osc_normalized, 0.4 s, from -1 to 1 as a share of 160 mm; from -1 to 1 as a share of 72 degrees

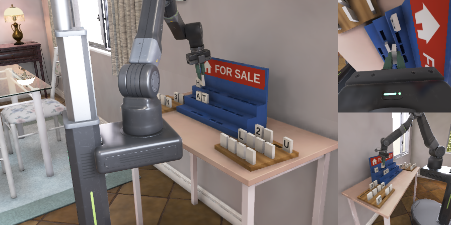R 464 411 978, 15 5 -99, 99 -2 15, 11. Base. Camera -203 -1191 1391, 28 90 -33, 95 -31 -5

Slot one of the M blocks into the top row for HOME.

[0.092, -0.109, 0.005, -0.032, -0.027, 0.176, 1.00, 0.000, 0.000, 0.000]
